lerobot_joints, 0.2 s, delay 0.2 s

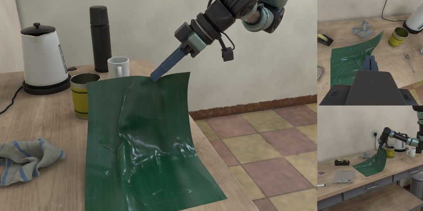R joints 70 21 -128 126 -23 -89 57, 411 189 210, 71 2 -70, 2 -100 0, 2. Torso joints 842. Camera 348 889 490, 7 -89 -46, -100 -8 -1
{"j1.pos": 70.5, "j2.pos": 20.5, "j3.pos": -127.8, "j4.pos": 126.0, "j5.pos": -22.6, "j6.pos": -88.9, "j7.pos": 56.8, "grip.pos": 2, "t1.pos": 842.0}

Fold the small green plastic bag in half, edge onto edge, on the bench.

{"j1.pos": 58.1, "j2.pos": 2.3, "j3.pos": -120.3, "j4.pos": 116.6, "j5.pos": -38.1, "j6.pos": -90.8, "j7.pos": 42.3, "grip.pos": 5, "t1.pos": 841.9}
